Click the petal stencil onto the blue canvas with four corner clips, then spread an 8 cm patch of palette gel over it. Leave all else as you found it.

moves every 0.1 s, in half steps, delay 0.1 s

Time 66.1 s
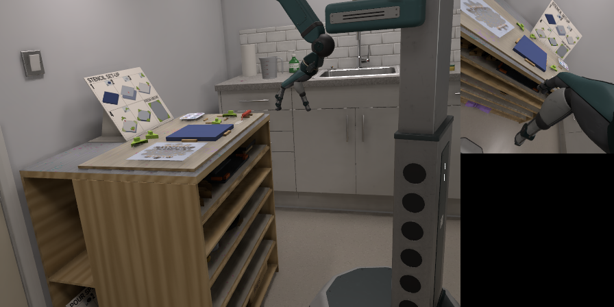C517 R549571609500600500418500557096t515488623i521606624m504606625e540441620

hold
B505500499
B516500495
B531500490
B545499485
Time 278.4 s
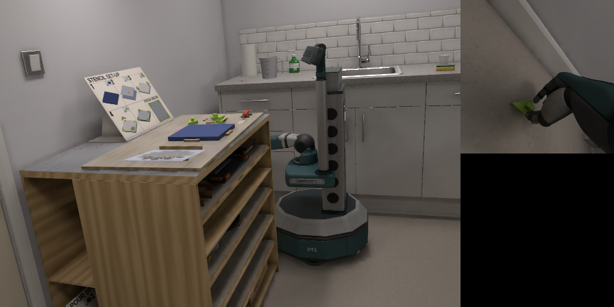C517 R464802867506599511407502536011t515529624i515565625m506543574e515666839

Rt500505500i500495500
R500500500t499505500i500495500
Rt500504500i501495500
Rt500505500i501495500
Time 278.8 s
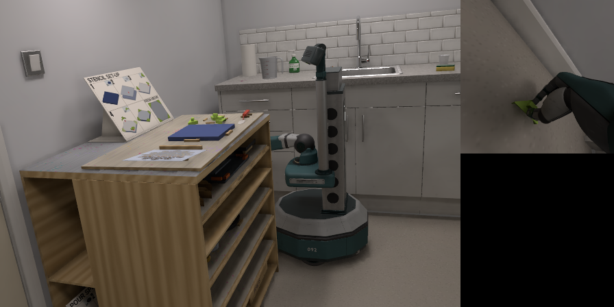C517 R464803866506599511406502535003t515534625i516560626m506543574e515667839

Rt500503499i500497499
Rt501507497i501493497m500500497
Rt501508497i501492497
Rt501509497i502491497m500500497
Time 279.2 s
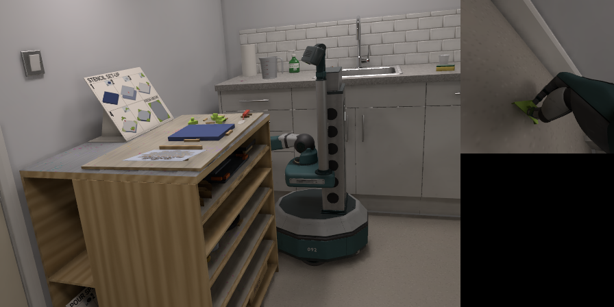C517 R464803866506599511406502535001t515535624i516558625m506544573e515667839

Ri501492498m500500497
Rm500500497
Rm500500497
hold
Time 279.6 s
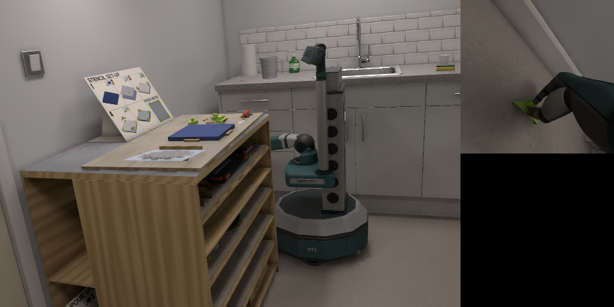C517 R464803866506599511406502535000t515536624i516558626m506544569e515667839

R500494500m500500497
R500460498
R499422494500498500500
R494396479502496502500m500500497
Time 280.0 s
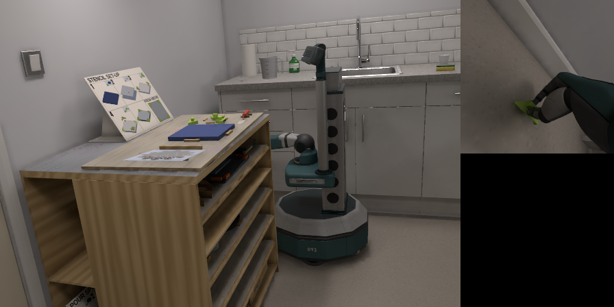C517 R464797866506599511406502535000t515536624i516558626m506544566e514664839

R491386461503492504500
R488380445503488506500
R486378436503486506500t501508498m500501498
R485378432501486506500
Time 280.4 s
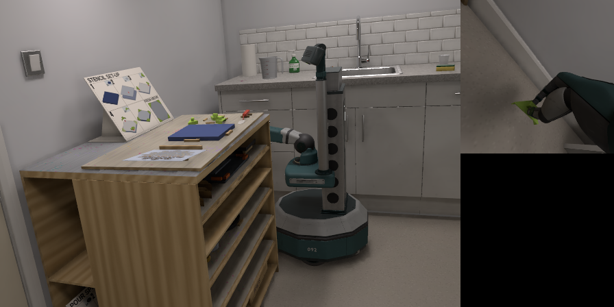C517 R462773858502599514404498528000t515536624i516558626m507544564e514641834

R485378430501486506500
R485376430501486506500
R487376431501486506500
R487374433501486506500
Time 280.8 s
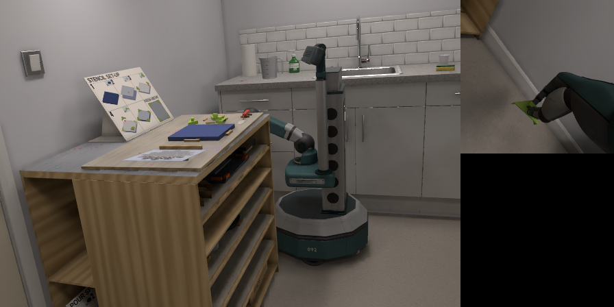C517 R458748844495599516402492519001t515536624i516558626m507545563e518618824

R490374435501486506500
R490372437501488506500
R492370438501488506500
R495370440501488504500
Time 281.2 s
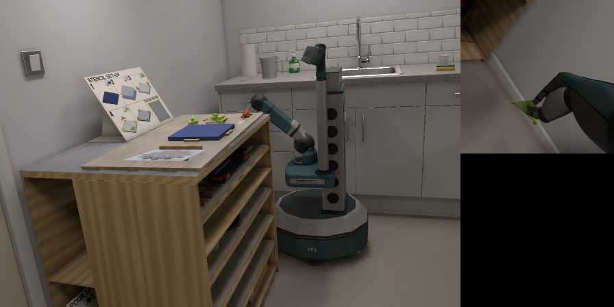C517 R456721831489598517401487510001t515536624i516558626m507545563e530598813

R497370443501488504500
R498368445501490506500
R500366449499490506500
R503364451499490504500
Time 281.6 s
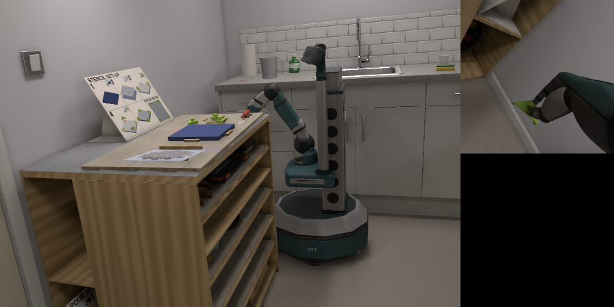C517 R456694820483597517401483501001t515536624i516558626m507545563e548583804

R504364455500490502500
R504364458500492502500
R505364460499492504500
R505362462499494504500
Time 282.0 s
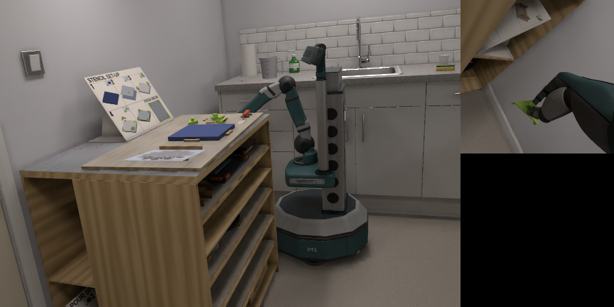C517 R457666811480597516402480495001t515536624i516558626m507545563e568576798

R506362466500494502500
R506362468500494502500
R507362470500494502500
R505362473500494502500
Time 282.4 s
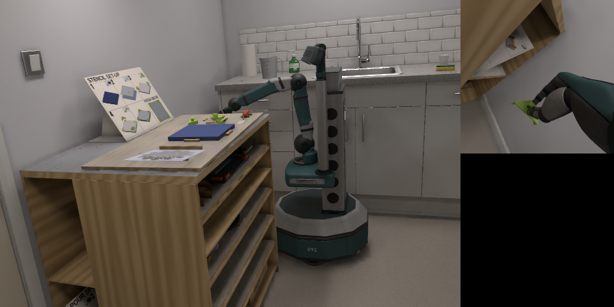C517 R458637804477596515403478490001t515536624i516558626m507545563e583573796

R505364475500494502500
R507364474
R509362474498496500500
R510368468500494500500
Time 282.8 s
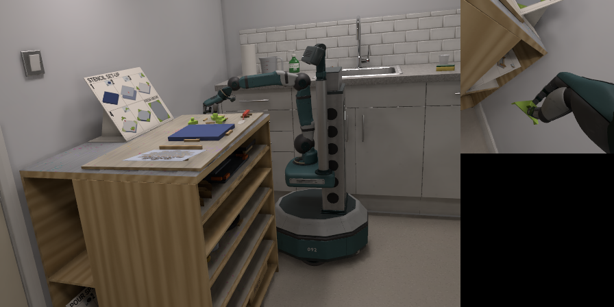C517 R459608799475596514404477487001t515536624i516558626m507545563e588573796

R512376455500490500500
R520396435500484498500
R527418417499480496500
R530446403501478494500
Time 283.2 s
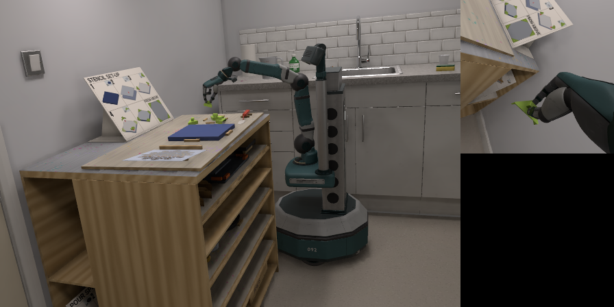C517 R463583789475596512405478478001t515536624i516558626m507545563e585573796

R532468392501474494500
R534488388501474494500
R534500388500474492500
R534506388500474492500
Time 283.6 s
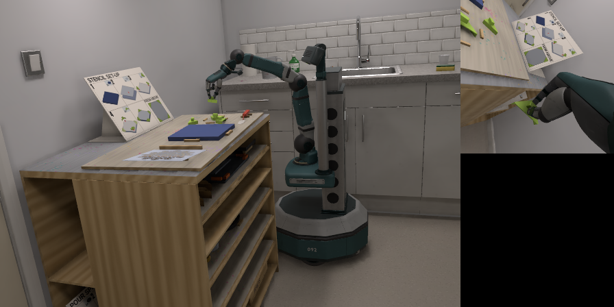C517 R470577768477597509410482461001t515536624i516558626m507545563e583573795

R536506391500474492500
R538506399502476491500
R537510405502478489500
R536512414502480489500
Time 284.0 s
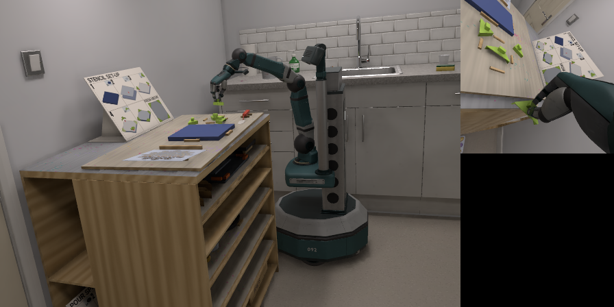C517 R477578747482598507417489445001t515536624i516558626m507545563e580574793

R538512421504480489500
R539514425504482489500
R539514427504482491500
R539514429504482491500
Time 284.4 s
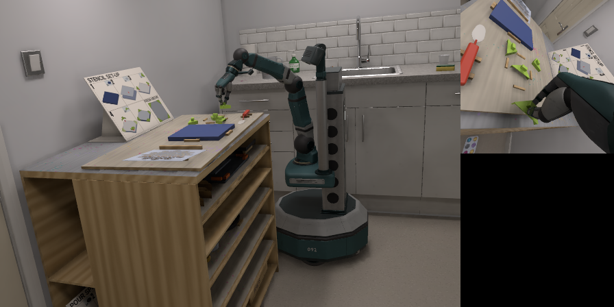C517 R484580732488599508425496434001t515536624i516558626m507545563e576574789

R536512434504484491500
R524508457503490493500
R510502480
hold
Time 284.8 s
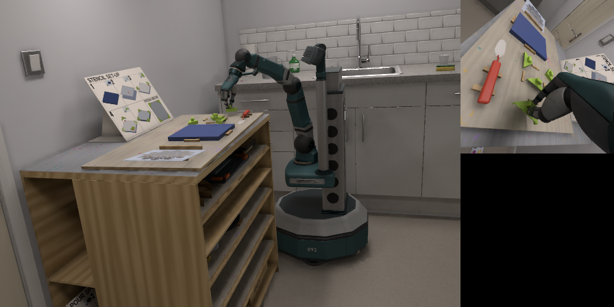C517 R490582722492599511431502427001t515536624i516558626m507545563e573575785

hold
hold
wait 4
R500512502
R500522502
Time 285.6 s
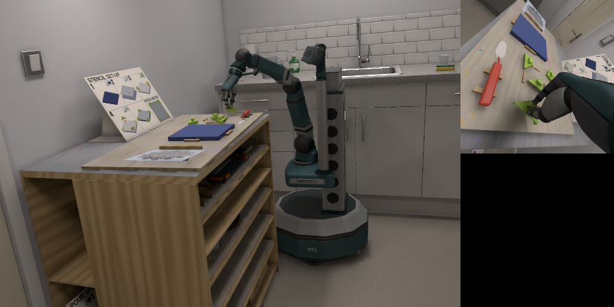C517 R490582721492599510431502427001t515536624i516558626m507545563e573575785

R500522500
R500518500t501506499i501494498
Rt500502499i500498499
Rt500499500i500501500
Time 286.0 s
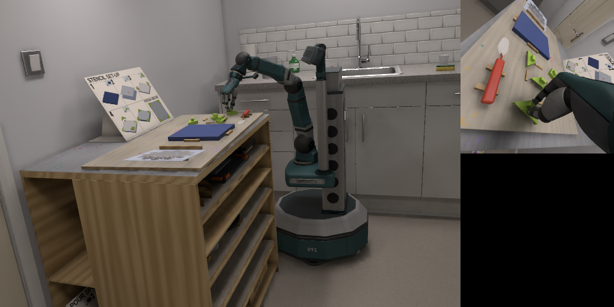C517 R490587721492599510431502427001t515536624i516558626m507545563e575575786

R500500500t500497500i500503500
Rt500495500i499505500
Rt500490500i499510500m500499505
Rt500493500i499507500m500499504
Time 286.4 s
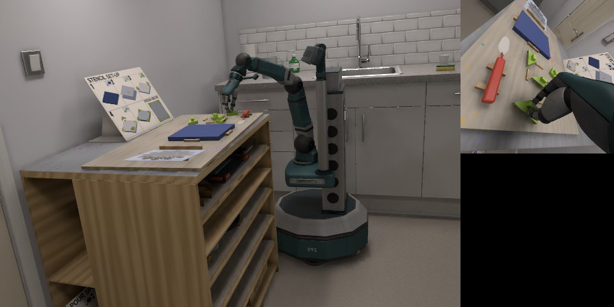C517 R490587721492599510431502427005t515533625i516561626m507545563e576575787

Ri500504500m500499508
Rm500500505
hold
Rm500500502
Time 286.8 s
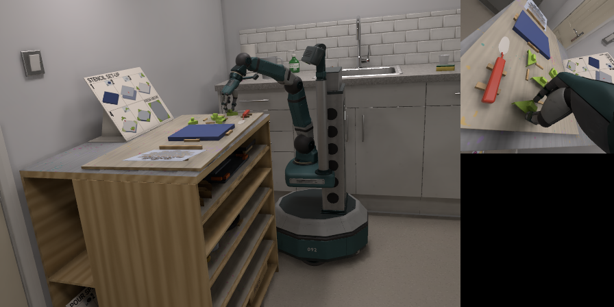C517 R490587721492599510431502427015t515526625i515568626m507544570e576575787

Rm500500502
hold
Rm499500502
hold
R500494500m500500502
R500466502
R496438509500502500500t500499500i500501500m500500501
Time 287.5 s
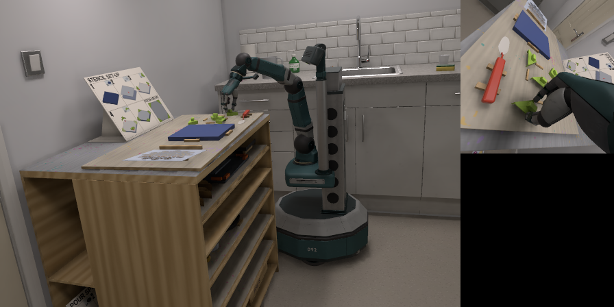C517 R490587721492599510431502427015t515525625i515568626m506543573e575575786

R478442537498510502500
R462462566497518505500t500497500i500502500
R452478589495524507500t500498500
R445490598496526509500t500497500i500503500
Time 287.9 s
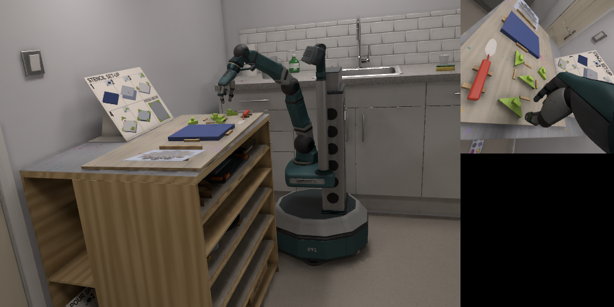C517 R487576728491599510426500432017t515524625i515569626m506543574e571576785

R446496610496528511500
R449498618496528511500t501496500i500504500
R455500629498530511500
R459504636498532511500t500496500i499504500
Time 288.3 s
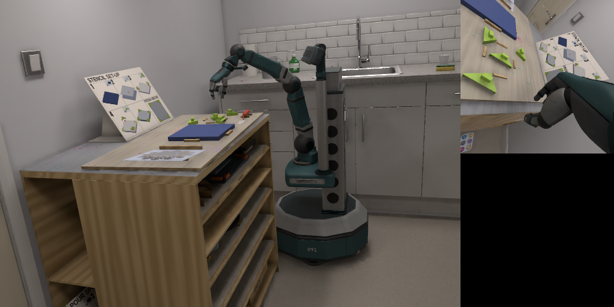C517 R476575749486599508415492448021t515521625i515572626m506543574e574574790

R464506641498534513500t500497500i500503500
R466510643498534513500t500496500i500504500
R468524641500534510500t500496500i500504500
R469544634498534509500t500496500i500504500
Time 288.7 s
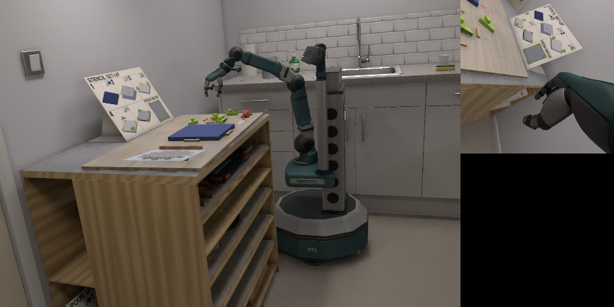C517 R468576776481598510406485470027t515517625i515576626m506543574e580574795

R473574615495532507500t500495500i500504500
R481602591493528505500t500495500i500504500
R488624563490524502500t500495500i500505500
R492634544488522500500t500495500i500505500
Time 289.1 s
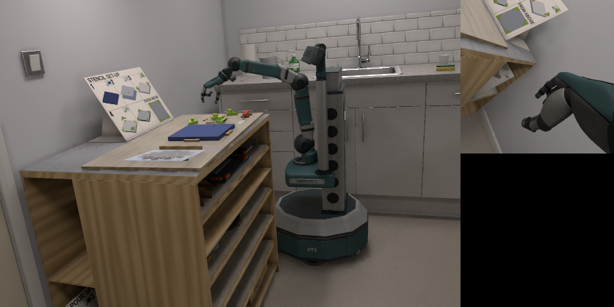C517 R463590798479597510402480492035t515512625i515581626m506543574e586573796

R494638534486520501500t500496500i500504500
R495638529486518501500t500495500i500505500
R495638525488518500500t500496500
R494638523486518501500t500495500i500505500
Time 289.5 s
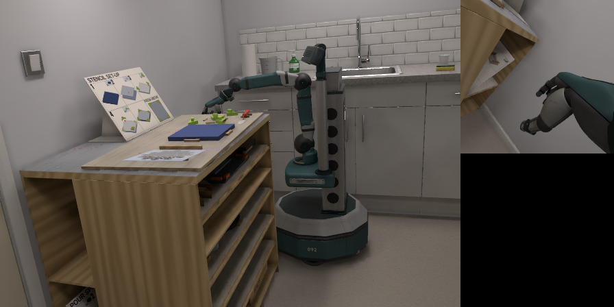C517 R461618805480598503403479508043t515507625i515587626m506543574e588573796

R498638521486518501500
R499638516485516499500t500495500i500505500
R498638513485516499500
R500638510486516501500t500496500i500504500
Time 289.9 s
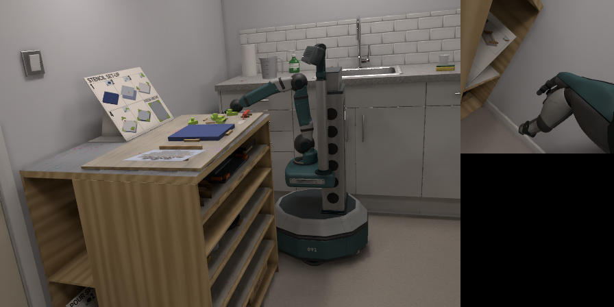C517 R460647809480598496404481523051t515502625i515592626m506543574e582573796

R502638510486516501500
R503638507486516501500t500496500i500503500
R503638504486516501500
R504638499486514501500t500496500i500503500
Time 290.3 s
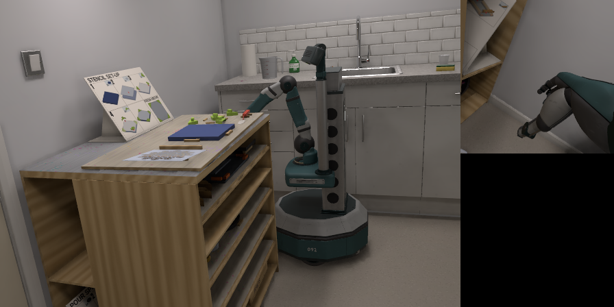C517 R460676810479597488408484535058t515497625i515597626m506543574e567576799

R506638497485514499500
R506638497485514499500t500497499i500503499
R507638495484514501500
R507638493484514501500t500497499i500503499
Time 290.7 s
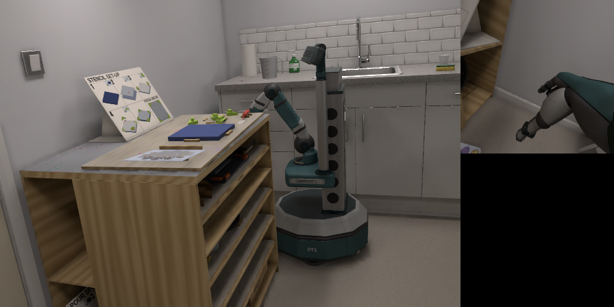C517 R461709809477595478413490548064t515493624i515600625m506543574e540589803

R507636493486514501500
R507636493486512501500t500497499i500503499
R506632487488510500500t500498500
R506626480487508498500
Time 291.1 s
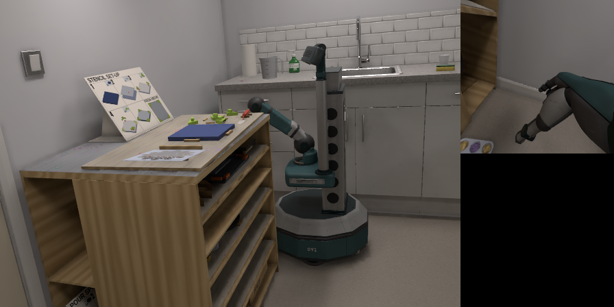C517 R462734807475592471417495556068t515490623i515603624m506543574e524603805

R505616475490504500500
R504606467492500500500t500499500i500501500
R502594459494496501500
R501586453496494501500
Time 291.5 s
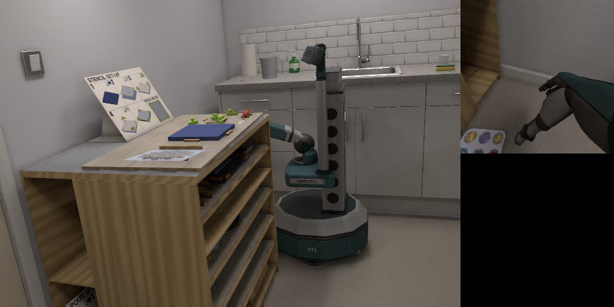C517 R463759801475590465419500558071t515488623i515605624m506543574e510626804

R502578449496492501500
R502570447498490500500
R500562445500488500500
R499560443500486500500
